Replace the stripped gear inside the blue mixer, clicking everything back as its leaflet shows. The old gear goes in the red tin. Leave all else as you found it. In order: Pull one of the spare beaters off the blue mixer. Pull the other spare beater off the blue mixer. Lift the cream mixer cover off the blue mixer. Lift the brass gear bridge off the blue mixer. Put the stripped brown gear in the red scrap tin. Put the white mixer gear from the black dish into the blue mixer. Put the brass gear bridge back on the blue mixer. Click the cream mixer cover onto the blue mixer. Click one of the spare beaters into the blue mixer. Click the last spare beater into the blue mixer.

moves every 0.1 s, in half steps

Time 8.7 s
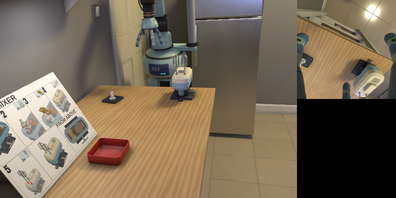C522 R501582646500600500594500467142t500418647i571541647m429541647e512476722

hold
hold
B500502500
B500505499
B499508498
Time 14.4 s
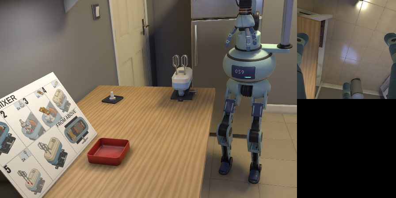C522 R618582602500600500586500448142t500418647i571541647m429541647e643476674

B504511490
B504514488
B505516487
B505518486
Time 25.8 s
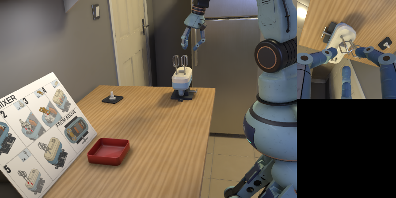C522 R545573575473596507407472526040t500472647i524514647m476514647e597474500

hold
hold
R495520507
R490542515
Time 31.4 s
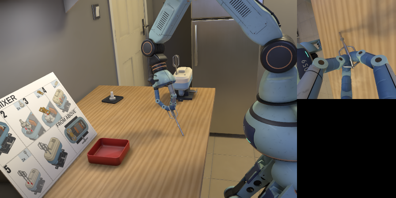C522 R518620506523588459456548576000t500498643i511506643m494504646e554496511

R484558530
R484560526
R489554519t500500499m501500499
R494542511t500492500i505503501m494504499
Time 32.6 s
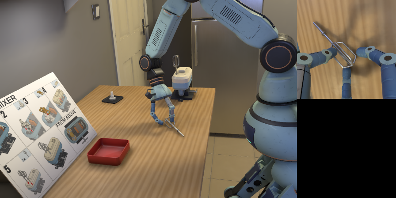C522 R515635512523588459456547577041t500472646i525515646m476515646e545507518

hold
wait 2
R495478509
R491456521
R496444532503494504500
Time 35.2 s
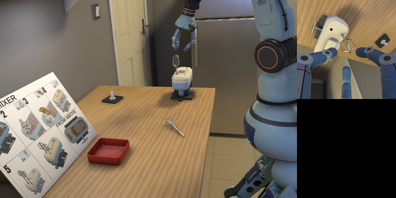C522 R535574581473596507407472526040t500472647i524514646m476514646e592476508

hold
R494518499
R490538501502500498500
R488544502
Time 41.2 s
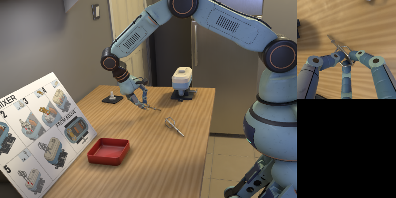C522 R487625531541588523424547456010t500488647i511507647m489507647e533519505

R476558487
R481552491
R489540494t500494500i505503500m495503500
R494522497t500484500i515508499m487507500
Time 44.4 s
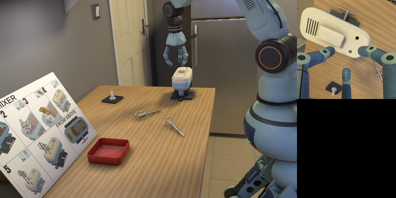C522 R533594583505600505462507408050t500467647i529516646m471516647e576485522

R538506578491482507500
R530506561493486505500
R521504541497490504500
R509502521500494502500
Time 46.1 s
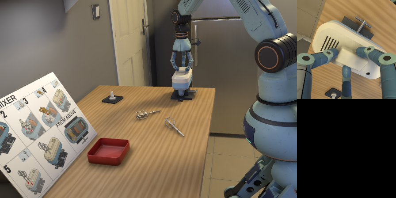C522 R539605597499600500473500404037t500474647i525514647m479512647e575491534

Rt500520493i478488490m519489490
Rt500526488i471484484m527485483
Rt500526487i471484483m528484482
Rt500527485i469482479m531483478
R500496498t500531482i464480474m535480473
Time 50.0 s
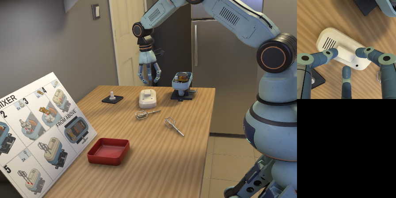C522 R499613583511599496503496400037t500474646i523514646m477513646e552510536

R559460496486486470500t500504499i495497498m505497498
R565468495486486468500t500510497i488493495m512493495
R570476493486486468500t500493503i507504504m492504504
R572482493486488468500
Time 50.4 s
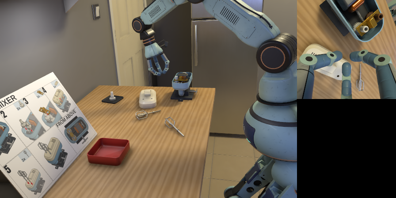C522 R514605582533594489512485402017t500482644i513508643m487508643e553509537

R572486493486488470500i509505504m491505504
R566488493488488472500
R553492495489490476500t500499500
R535494497492494483500
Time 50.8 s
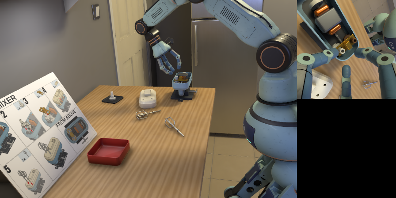C522 R528602581552584485516473405035t500474647i522513647m478512647e553509538

R516498498
R504500499
hold
hold
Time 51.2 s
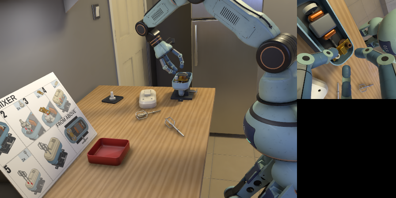C522 R530601581555582484516471405035t500474647i522513647m478512647e553509538

R513518496500498500500
R525534493t500506500i495497500m505498500
R527536494
R523532495t500506500i495497500m505497500
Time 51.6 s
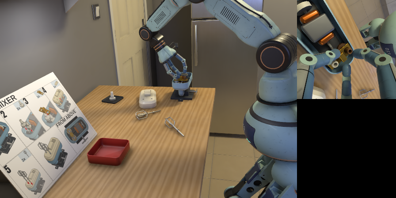C522 R535608580555582485516471406026t500479647i518511647m482511647e554509538

R513518496t500501499i499499499m502499499
Rt500503499i496497498m504497498
Rt500503499
hold
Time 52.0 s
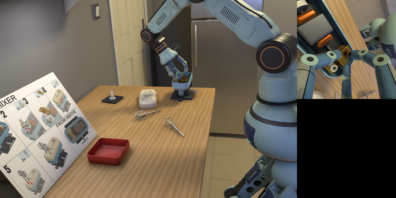C522 R536609579555582485516471406021t500481646i515508645m484510646e554509538

hold
Rm503498499
hold
hold
R500498500
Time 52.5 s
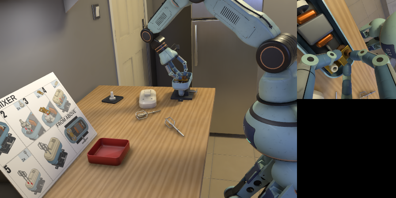C522 R536609579555582485516471406020t500481646i514508645m484510646e554509538

R500482500
R500466500
R500460500
R500466500
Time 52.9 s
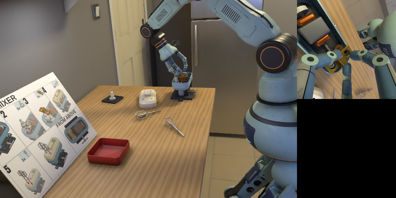C522 R536604579555582485516472406020t500481646i514508645m484510646e556506537

R500480500
hold
R500500500500500498500
R500500500
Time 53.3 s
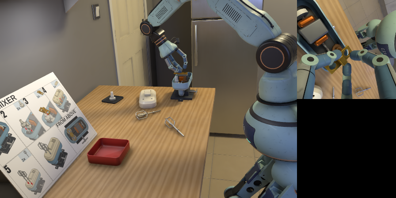C522 R536601579555582485516472406020t500481646i514508645m485510646e556505536

Rt500503499m501497499
R501498496
R499494476500506500500
R496488451500514500500
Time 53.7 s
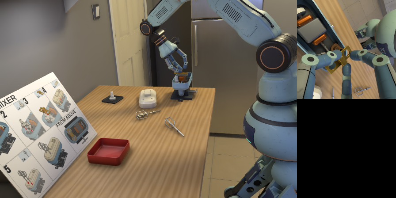C522 R536600577555582484514472405020t500481646i514508645m484510646e557504535

R497496429500522500500
R495512417500528500500
R495540415498530500500
R496562421498528502500
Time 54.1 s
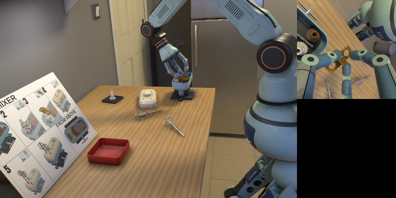C522 R536603560551582474496472404020t500481646i514508645m484510646e557500530

R496572425500528502500
R496572427500530500500
R496570427498530500500
R497568431500526502500
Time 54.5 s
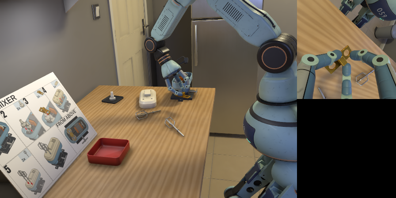C522 R535619543545581463475472407020t500481646i514508645m484510646e553503529

R498568453500518502500
R499562478500510502500
R499552492
R498536498t500502499m502498499
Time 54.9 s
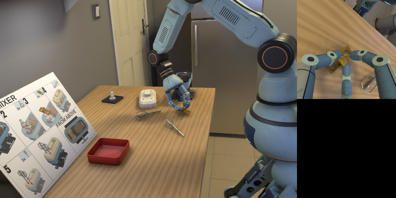C522 R535633536541582459467472410020t500481646i514508645m484510646e548509530

R500518500t500501500m501499500
Rt500499500i501501500m499501500
Rt500496500i503502500m497501500
Rt500495500i505503500m495502500
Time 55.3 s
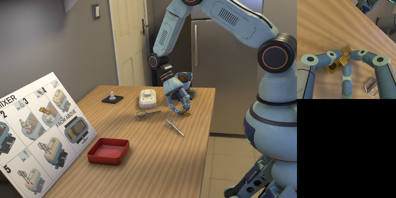C522 R535635536540582459467472410021t500481646i514508645m483511646e548511531

hold
Rt500497500i503502501
Ri503502501
hold
Ri502501501
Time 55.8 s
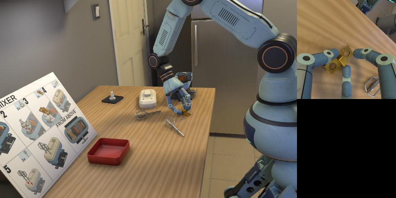C522 R535635536540582460467472410033t500475646i521512646m479513647e548511531

hold
hold
R500474502
R501448506502500502500i499500500m501499500
R505432525509500509500t500503499i496498499m504498499
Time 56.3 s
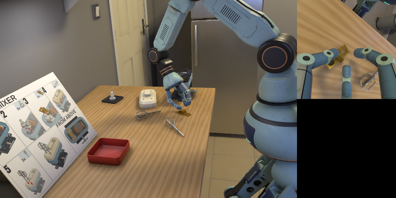C522 R535627537539583461468472409033t500475646i521512646m479512646e550507529

R510426546514500514500t500500501i499500500m500499500
R512422560518500517500t500502500i497498499m503498499
R514420564522500519500t500499500i501500500m499500500
R513420566523500521500t500501500
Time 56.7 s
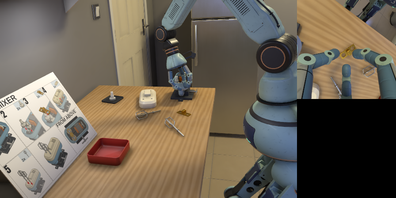C522 R537610551526593474471481406029t500476646i519511646m481511646e564492525

R513424566523500521500i501501501m499501501
R511432568522500519500
R513450568522500519500
R513484570522500519500
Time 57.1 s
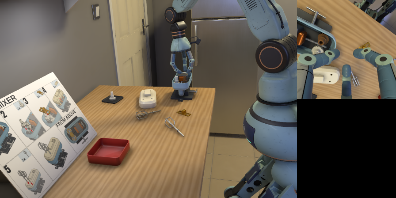C522 R539598567510599489473492404030t500477647i520512647m480512647e577484519

R513516570520500517500
R508528558516500514500
R505526541513500510500
R504516519507500505500
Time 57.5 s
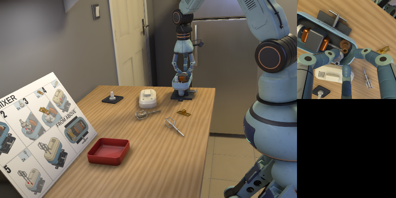C522 R540603578501600500473500404030t500477647i520512647m480512647e578484522

hold
R500500500
hold
R500504500
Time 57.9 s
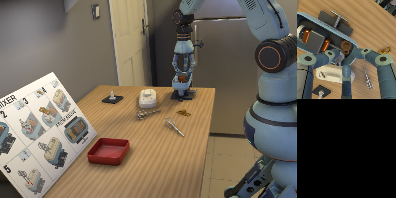C522 R540603578500600500473500404030t500477647i520512647m480512647e578484522

R500518500
R500534502t500505500i495497500m505497500
R498538502
R500536500t500505500i495497500m505497500
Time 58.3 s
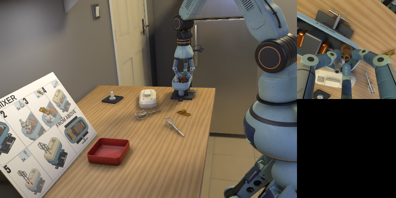C522 R540610578500600500473500404022t500481647i516509647m484510647e576486525

R500520500t500505500i495497500m505497500
R500506500t500505500i495497500m505497500
Rt500505500i495497500m505497500
Rt500505500i495497500m505497500
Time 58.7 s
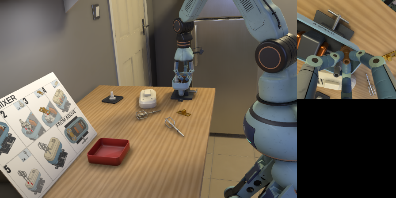C522 R540612578500600500473500404011t500486647i512507647m488507647e575487527

Rt500502500i498499499m502499499
Rt500504497i494496496m506497496
Rt500507496i490494494m510494494
Rt500509495i488493493m512493493
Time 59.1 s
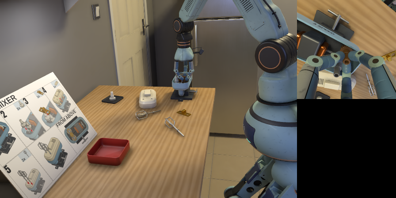C522 R540611578500600500473500404008t500488646i511506647m489506647e575487526

hold
hold
R500480500t500508496
R500458500
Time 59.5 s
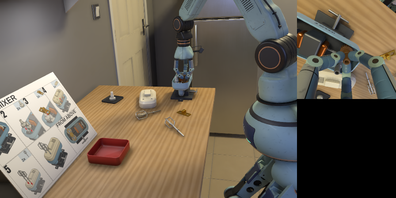C522 R540610578500600500473500404008t500488646i511506647m490506647e576486526

R500444498
R499442496
R488458484
R476480467
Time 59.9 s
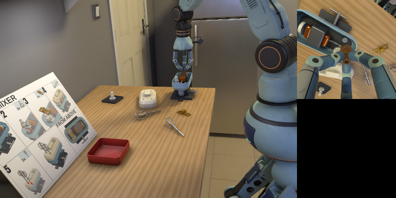C522 R538598576500600501473501404008t500488646i510506647m490506647e580483520

R459494444
R445498426
R439500415
R437500413
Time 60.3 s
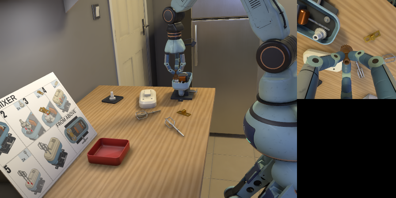C522 R527598559501600501473501404008t500488646i510506647m490506647e578481513

R437500413
R437500413498500502500
R435500413
R437500415
